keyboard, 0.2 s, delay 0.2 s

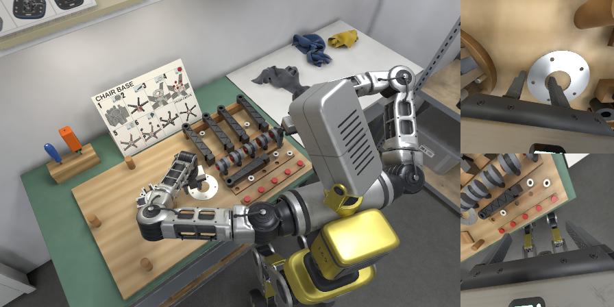R 228 867 675, 0 100 0, 95 0 31, 110. L -159 1093 602, 0 100 0, 93 0 36, 46. Base. Camera 1124, 0 81 58, 100 1 0

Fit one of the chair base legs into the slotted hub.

L> r18
